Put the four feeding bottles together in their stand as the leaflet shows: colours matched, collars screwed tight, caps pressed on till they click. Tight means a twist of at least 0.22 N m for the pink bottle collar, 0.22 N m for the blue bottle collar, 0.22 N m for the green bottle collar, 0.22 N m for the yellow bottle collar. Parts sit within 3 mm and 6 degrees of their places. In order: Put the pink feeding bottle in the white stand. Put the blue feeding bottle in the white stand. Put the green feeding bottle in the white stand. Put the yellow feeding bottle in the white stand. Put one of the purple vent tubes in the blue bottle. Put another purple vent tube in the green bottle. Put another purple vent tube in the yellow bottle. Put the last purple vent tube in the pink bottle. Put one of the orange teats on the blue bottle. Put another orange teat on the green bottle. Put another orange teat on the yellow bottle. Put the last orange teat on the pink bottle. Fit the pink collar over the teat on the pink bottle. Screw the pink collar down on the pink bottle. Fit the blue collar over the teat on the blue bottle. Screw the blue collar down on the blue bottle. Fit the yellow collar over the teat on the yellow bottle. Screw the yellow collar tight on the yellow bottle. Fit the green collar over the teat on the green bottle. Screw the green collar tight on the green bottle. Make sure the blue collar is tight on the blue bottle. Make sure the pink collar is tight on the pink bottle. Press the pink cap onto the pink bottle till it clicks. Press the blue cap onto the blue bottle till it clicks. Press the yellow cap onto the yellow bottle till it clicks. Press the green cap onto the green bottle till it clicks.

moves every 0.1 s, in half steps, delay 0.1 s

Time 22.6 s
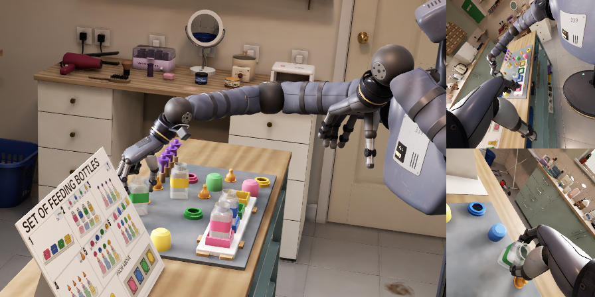C518 R460677689500600501407500464045t515515625i524575626m506575626r490540566l479539559e543628750 L572611589500600500536500407096t515512623i521394624m504394625r487393622l472396602e627607523

Rt502520496i499491498m500492497r500500497
Rt502522496i499490498m499490497r500500497l501500497
R502496501t501522496i499488498m499488497r500500497
R504478501r500500497l501501498
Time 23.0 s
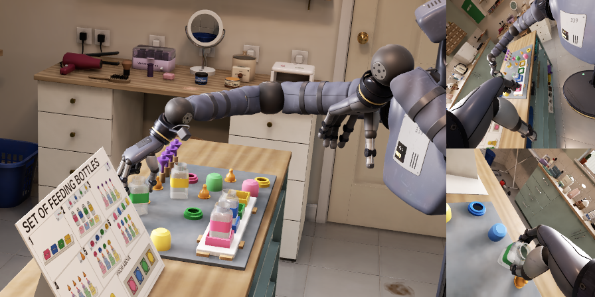C518 R460677689500600501407500464043t515517624i524575625m506575625r490540563l479539557e543628750 L572611589500600500536500407096t515512623i521394624m504394625r487393622l472396602e627607523

R513458499499494502500t501522495r500500497l500500498
R540452500500480500500m500489497r500500497l500500498e516474534
R569458500500468500500
R589474499498458499500r500501497l500501498
